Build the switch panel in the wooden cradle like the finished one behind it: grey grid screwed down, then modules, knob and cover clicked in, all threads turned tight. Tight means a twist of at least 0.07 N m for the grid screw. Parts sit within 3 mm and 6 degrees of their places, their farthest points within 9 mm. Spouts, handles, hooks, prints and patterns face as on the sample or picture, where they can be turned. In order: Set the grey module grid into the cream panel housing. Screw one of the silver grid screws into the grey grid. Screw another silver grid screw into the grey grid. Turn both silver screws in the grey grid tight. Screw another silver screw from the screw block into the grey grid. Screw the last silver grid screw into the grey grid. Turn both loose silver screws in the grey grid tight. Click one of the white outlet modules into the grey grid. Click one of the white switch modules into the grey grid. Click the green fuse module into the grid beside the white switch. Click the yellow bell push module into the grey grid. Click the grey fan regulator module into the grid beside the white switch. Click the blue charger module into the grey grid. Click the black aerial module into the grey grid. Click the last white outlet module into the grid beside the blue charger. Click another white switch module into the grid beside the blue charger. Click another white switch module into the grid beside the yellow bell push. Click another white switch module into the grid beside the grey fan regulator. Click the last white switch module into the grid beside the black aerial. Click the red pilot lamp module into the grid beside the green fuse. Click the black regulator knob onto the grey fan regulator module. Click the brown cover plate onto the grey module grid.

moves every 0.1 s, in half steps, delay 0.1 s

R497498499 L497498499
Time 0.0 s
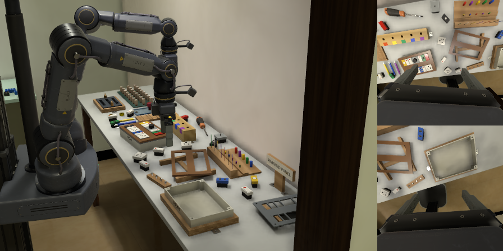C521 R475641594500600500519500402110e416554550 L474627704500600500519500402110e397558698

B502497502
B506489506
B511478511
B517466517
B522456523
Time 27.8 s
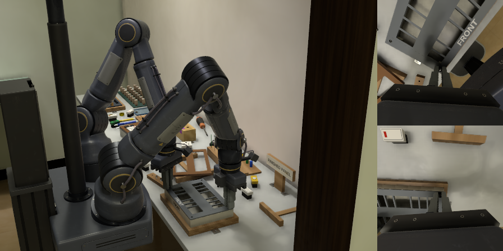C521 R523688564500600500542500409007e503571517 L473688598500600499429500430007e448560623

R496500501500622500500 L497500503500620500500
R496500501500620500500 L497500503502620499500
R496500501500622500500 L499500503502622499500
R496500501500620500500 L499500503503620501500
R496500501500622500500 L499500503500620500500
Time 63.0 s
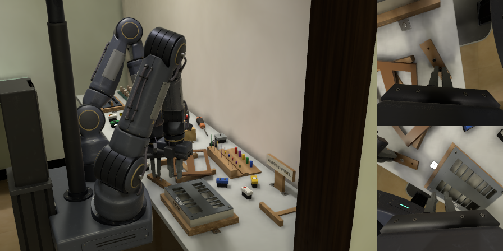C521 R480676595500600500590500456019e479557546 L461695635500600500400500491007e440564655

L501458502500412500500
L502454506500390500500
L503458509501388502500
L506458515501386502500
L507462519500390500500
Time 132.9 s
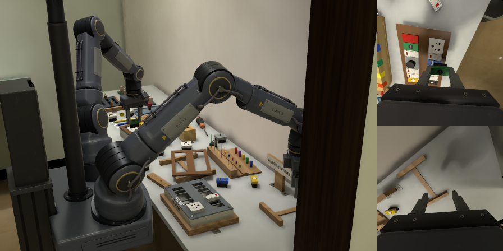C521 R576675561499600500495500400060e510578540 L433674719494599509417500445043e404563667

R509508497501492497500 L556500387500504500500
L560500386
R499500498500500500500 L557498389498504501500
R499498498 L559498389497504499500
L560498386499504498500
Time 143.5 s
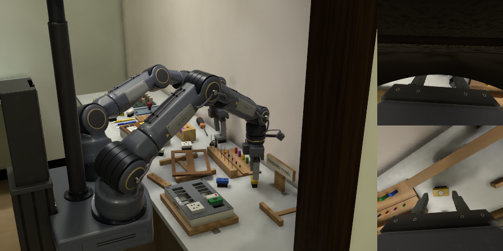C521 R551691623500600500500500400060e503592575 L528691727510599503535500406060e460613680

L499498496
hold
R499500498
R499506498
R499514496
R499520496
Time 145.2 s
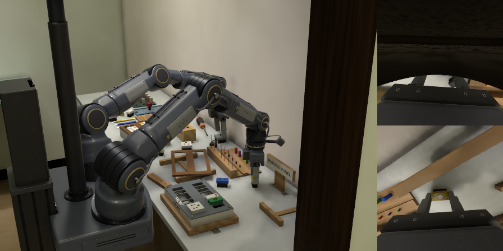C521 R551696622500600500500500400043e504595576 L528691726510599503535500406060e460612679

R499498498500500500490
hold
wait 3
R499486498
R497470497502494499500
R487446494502470499500
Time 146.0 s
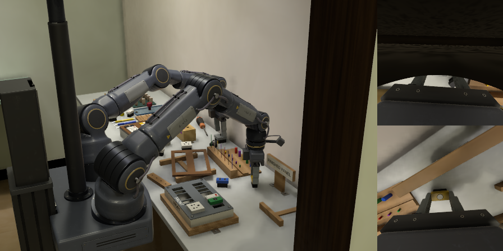C521 R551695622500600500500500400043e504595576 L528691726510599503535500406060e460612679

R472430489500440500500
R445428478500416500500
R415436467500400500500
R399454463498396501500
R389466460498394501500
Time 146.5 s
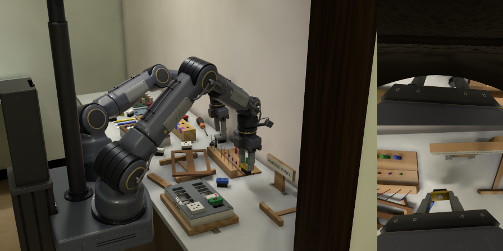C521 R541680618500600501554500416043e499579566 L528691726509599503535500406060e460612679

R387480459498396501500
R384488458500394500500
R389494460500398500500
R399498463501406502500
R419508470499424503500
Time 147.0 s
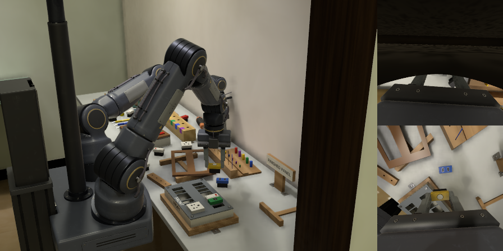C521 R512674608501600500600499496043e491565551 L528691726510599503535500406060e460613679

R443518478498444501500
R471522490500466500500
R490520495500484500500
R499512496
hold
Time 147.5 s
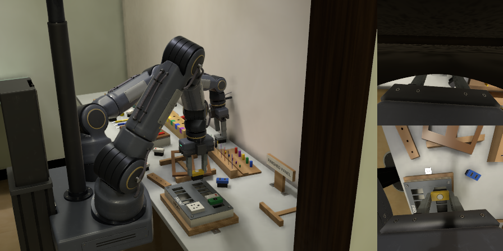C521 R499679604500600500591500540043e490564549 L528691726510599503535500406060e461613679

R499500498
hold
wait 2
R501502497 L497506497
R500508496 L495514498
R500514496 L495520498500498500500
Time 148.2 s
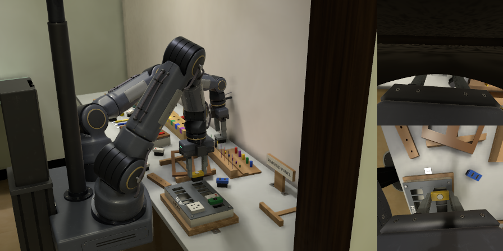C521 R499679604500600500591500540043e491564550 L528691726510599504535500406060e460613680

R499516498 L497518499
R499516498 L499512498
R499518498 L497506499
R499518496
R499514496
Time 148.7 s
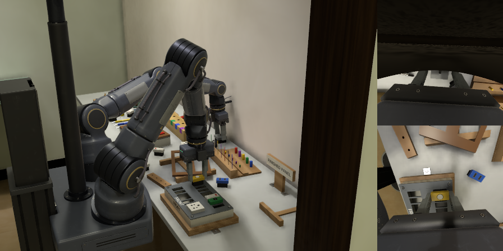C521 R499684604500600500592500540043e492566552 L527696726510599503536500407060e461615680

R499510496
hold
hold
hold
R499510496 L499498496502500499460
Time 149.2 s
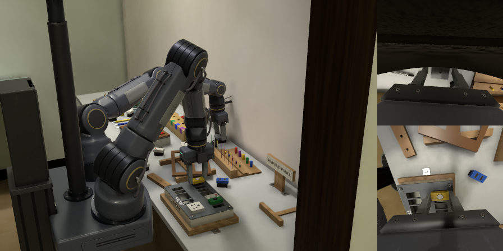C521 R499685603500600500592500540043e493567553 L527696726510599503536500407060e461615680

R499516496 L499496496502500499460
R499522496 L499496498500500500460
R499526496
R499530496
R499530496 L499500498500500500460
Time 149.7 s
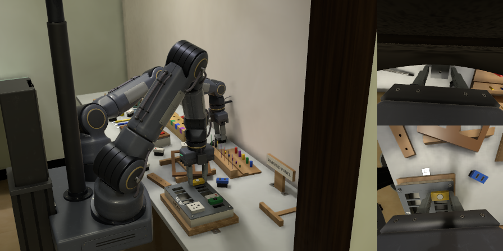C521 R499687604501600500591499540043e493568554 L527696726510599504536500407048e461615680

R499528496 L499500498500500500490
L499500498500500500490
L501500497500500500490
hold
hold
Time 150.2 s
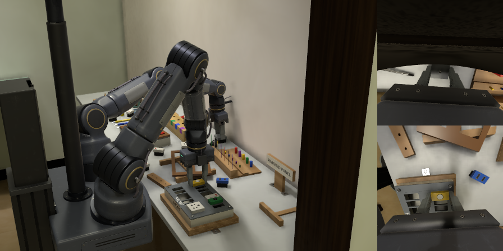C521 R499688604501600500591500540043e493568555 L527696726510599504536500407043e461615680

L499500498
hold
hold
R499514496
R499502496500502500511
R499500496
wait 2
R497496499 L497496499
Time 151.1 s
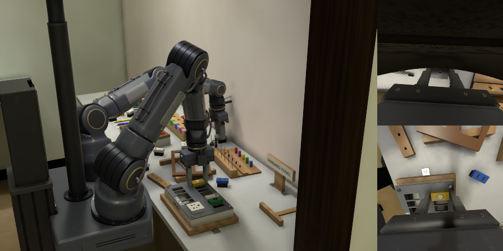C521 R499688603501600500592500540054e493568555 L527696726510599504536500407043e461615680

R497486499 L497484499
R501472497500500500506 L499466496500504500500
R513454484500506500500 L497434486500514500500
R531446469500514500500 L496412472500522500500
R557452447500520500500 L492400443502530499500e467414491
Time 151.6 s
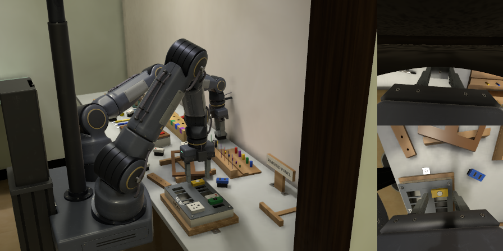C521 R500682603501600500592500538060e492565550 L527689726510599503532500405043e459610680

R579466430500524500500 L488408415500536500500e457404482
R589480418500526500500 L483426391500536500500e457406475
R595488416500526500500 L481448379500536500500e461416470
R595494416500526500500 L480466371500536500500
R591498417500526500500 L479478369498536501500
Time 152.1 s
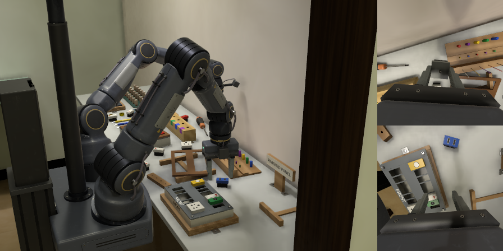C521 R521674585500600500598500518060e493562534 L524668703511599501502501400043e449586674

R593500417500526500500 L478488365498536501500
R590500420500524500500 L480494365498536501500
R574502434499520498500 L481498368498536501500
R557506447499516498500 L479498369501536502500
R536510465499510498500 L477498370500536500500
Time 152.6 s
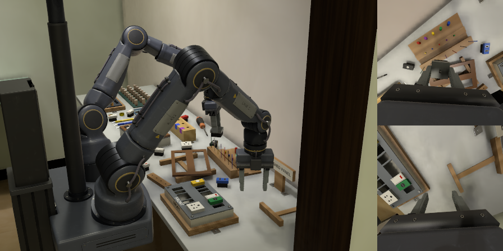C521 R544674565500600500600500496060e498566525 L520666669510599497469500405043e443573665

R520514480500506500500 L479500367500534500500
L479500367498536501500
L479500369498536501500
R498498501 L479500369498536501500
L479500367500536500500
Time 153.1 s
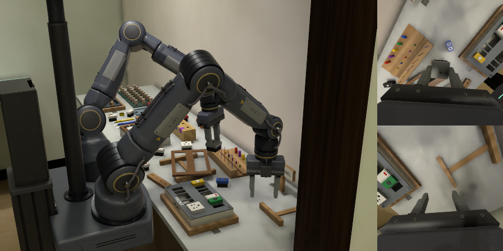C521 R550676560499600500600501490060e501568524 L515666634509599494440500420043e444568657

L478504372500536500500
L477508370500536500500e541508461
L478518372500534500500
L481528379500534500500
L484542404498530501500
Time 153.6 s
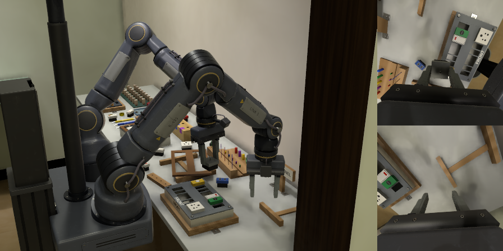C521 R550676560500600500600500490060e501568524 L510668600506600492418500443043e454568646

L488550434497524499500
L493546470499514498500
L497532492500506500500
L498516501
hold
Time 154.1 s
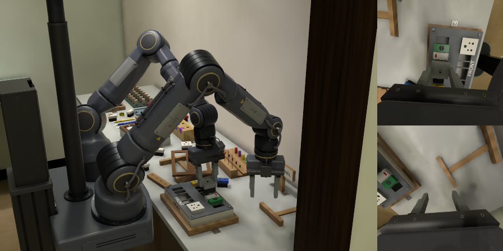C521 R550676560500600500600500490060e501568524 L507679584504599491409500459043e464574637

hold
hold
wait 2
R497498503 L498500505
hold
hold
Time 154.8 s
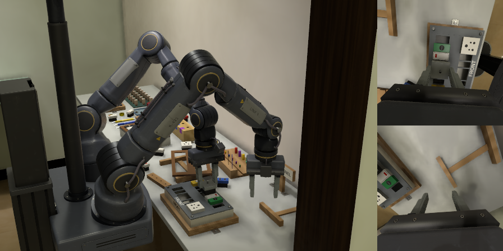C521 R550676560500600500600500490060e501568524 L507680585504599491409500459043e464574637

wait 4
L498502501
L498506501
L496512501
L496516501
L498518501
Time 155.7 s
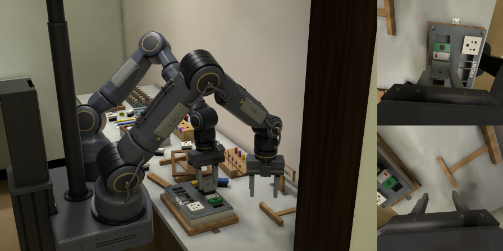C521 R549676560500600500600500490060e501568524 L507682585504599491409500459043e465575637

L498516501
L498516501
L498514501
L498508501
hold
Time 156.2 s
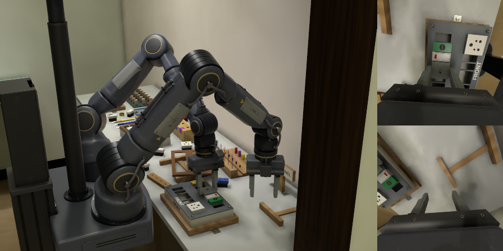C521 R550676560500600500600500490060e501568524 L507686585504600491409500459043e467577637

hold
hold
L498502501
L498506501500502500511
hold
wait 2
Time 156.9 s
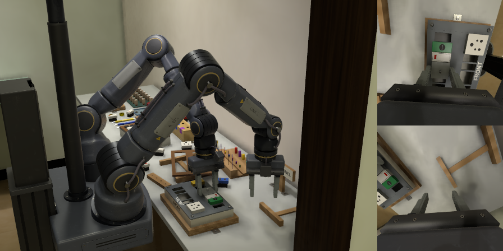C521 R549676560500600500600500490060e501568524 L507687585504600491408500460053e467577636

hold
L497492499
L497486499
L498482501503500501500
L498482501507500502470
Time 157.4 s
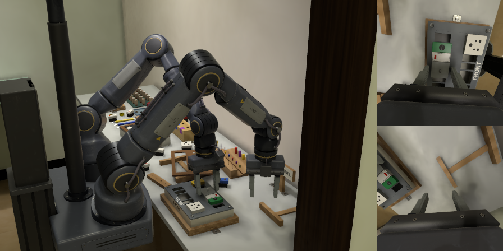C521 R549676560500600500600500490060e501568524 L507686585504600491408500460054e467577636

L498486501512500504500
L498492501515500505500
L498496501510498505500
hold
hold
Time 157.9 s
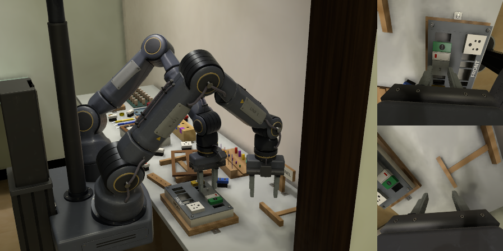C521 R550676560500600500600500490060e501568524 L507683585500600500409500459031e467576632

L498500501500502500496
hold
hold
L498504501
L498508501
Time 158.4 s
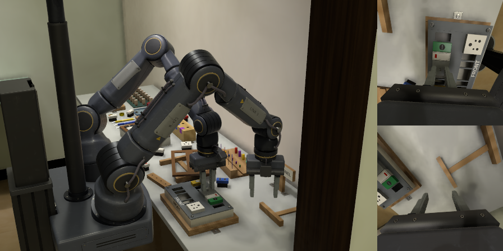C521 R549676560500600500600500490060e501568524 L507683585500600500408500460020e467576632

L498510501
L497510499
L497508499
hold
L498508501
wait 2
L498514501
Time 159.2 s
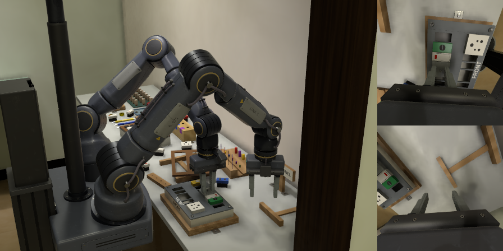C521 R549676560500600500600500490060e501568524 L507685585500600500408500460020e468577632

L496518501
L496524501
L496530501
L498534501
L498536501
L498538501
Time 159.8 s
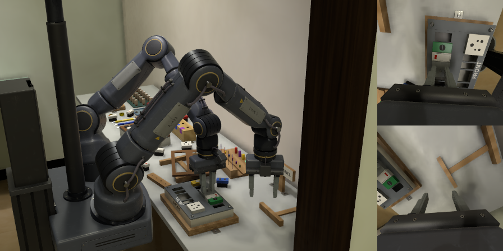C521 R549676560500600500600500490060e501568524 L507685585500600500408500460020e469577631

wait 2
L498520501
L498504501
R500498500 L498488501500498500500
R496496501 L498472505
R493488509 L500452528499494498500
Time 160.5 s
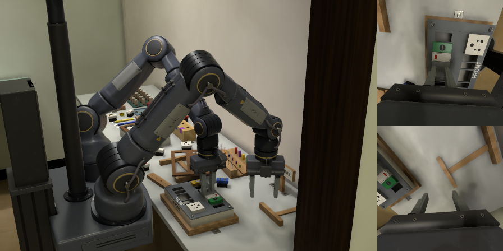C521 R550677560499600500600501490060e501568524 L508685585500600500409500460020e468577632

R487484522 L501446559500488500540
R478486549 L507458593500484500500
R466492575 L510474620500482500500
R455496598 L511486633500480500500
R449498610 L511494634500480500500
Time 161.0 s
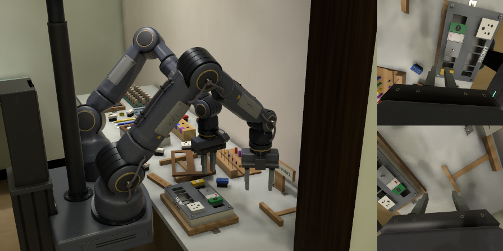C521 R546674569500600500600500490060e500567528 L509674603500600500413500450020e458571643

R448502618 L511498634500480500500e469508560
R451506614 L511500628500480500500e474512557
R449512615502502499500 L513498632502480499500
R450518612 L512498630502482499500
R450530608 L511500633502480499500
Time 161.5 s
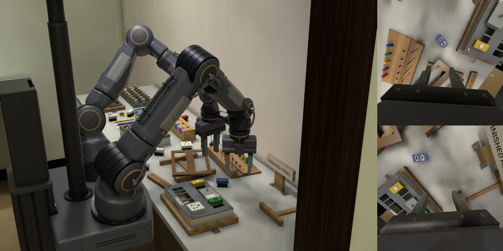C521 R533675599500600500599500490060e499569546 L512674638500600500424500435053e450572658

R454540596 L512500630500480500500
R465550573 L513500632500480500500
R479554546 L512498630500482500500
R491546521 L513498627502482499500
R496530506 L513498627502480499500
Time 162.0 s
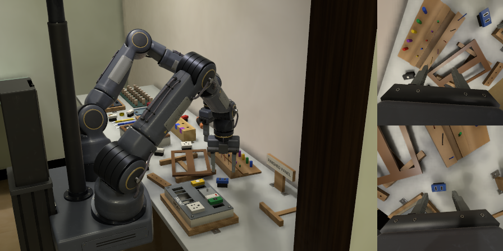C521 R523686621500600500599500489060e499578565 L515674673500600499437499423060e446578669

R499514498 L511500622502480499500
L510502614502482499500
L509520588500486500500
L507540564500486500500
L504562533502488499500
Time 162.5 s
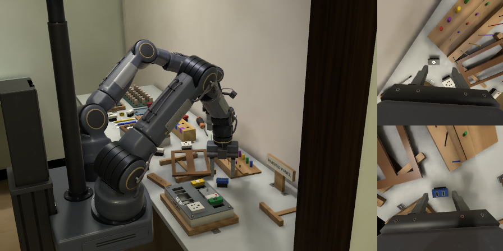C521 R522691622500600500599500489060e499581567 L518675704500600499450499413060e450590676

R499498496 L500572513502488499500
L498560501502492499500
L499538498
L499514498
hold
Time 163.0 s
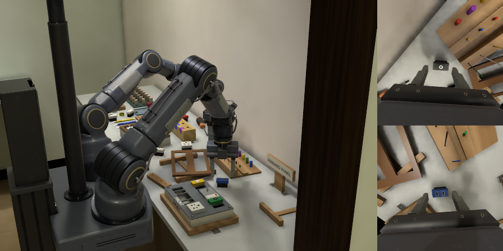C521 R522691622500600500599500489060e499581567 L519690709500600500457500410060e454599679

L499498498
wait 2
L499498496
L499498496500498500500
hold
R500498496 L499498498500500500500
hold
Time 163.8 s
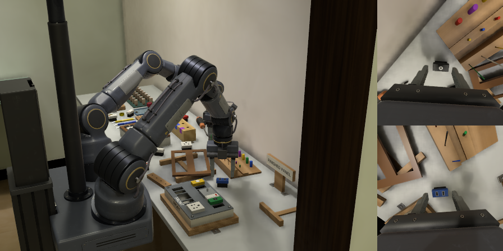C521 R522691622500600500599500489060e499581567 L519691709500600500458500409060e454599679

hold
hold
R499508496
R499518496
R500522496
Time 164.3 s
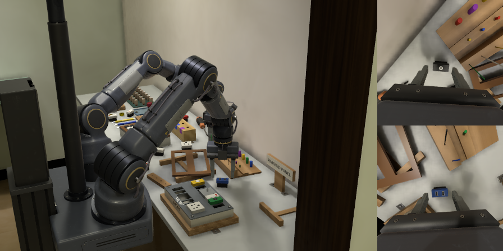C521 R522692622500600500599500490060e500581567 L519691709500600500458500409060e454599679

R500518496
R499512498
R499508498
hold
hold
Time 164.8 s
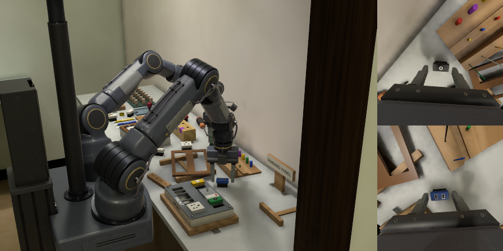C521 R522696622500600500599500489060e501583568 L519691709500600500458500409060e454599679

R499498498500500500460
R499498498500500500460
R497500497500500500460
R497500497500500500460
R499498496500500500460
R499498498500500500490
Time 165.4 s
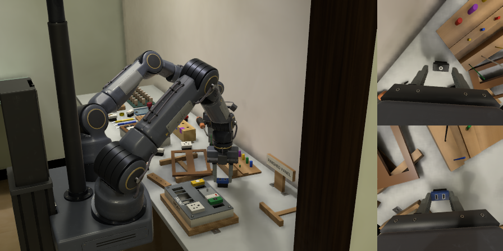C521 R522696622500600500599500489043e501583568 L519691709500600500458500409060e454599679

R499500498500500500490
R499500498500500500490
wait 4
R499486498
R499470496500498500500
R493444492500492500500
R486424480500484500500
R468418454500478500500
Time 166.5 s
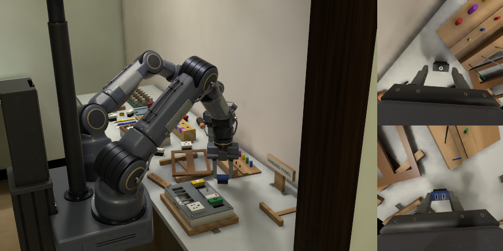C521 R522690621500600500600500492043e499580566 L519691709500600500458500409060e454599679

R450432429500474500500
R440452411500474500500
R433470401500472500500
R430486396500472500500
R429496394498474501500
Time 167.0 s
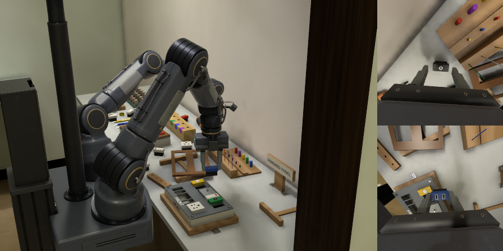C521 R510675603501600500599499515043e491564547 L519691709500600500458500409060e454599679

R432500402498474501500
R436502408498476501500
R449508425501480502500
R463516446501484502500
R481522471 L499498498
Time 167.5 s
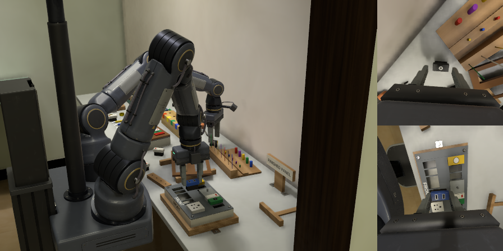C521 R493675579500600500593499536043e483556529 L519691709500600500458500409060e454599679

R492522490498498501500
R497514499
hold
hold
R499498498
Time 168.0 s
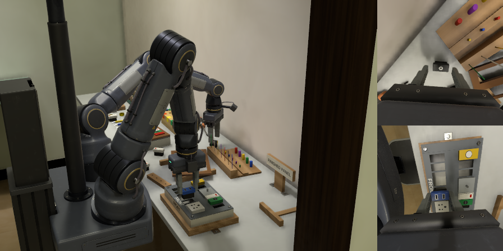C521 R491679575500600500592500540043e484557531 L519691709500600500458500409060e454599679

hold
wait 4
R499504498 L499506498
R501508497500498500500 L499516496
R501514497 L497520497
R499516498 L497518499
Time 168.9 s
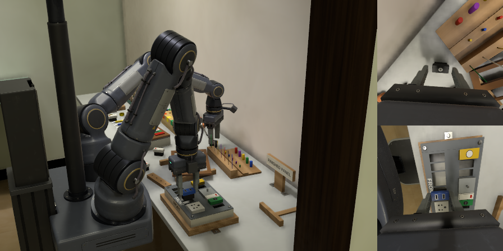C521 R491680575500600500591501540043e485557531 L519693709500600500458500409060e454600679

R497518499 L497512499
R497518499 L499508498
R499516498
R499514498
R499510498
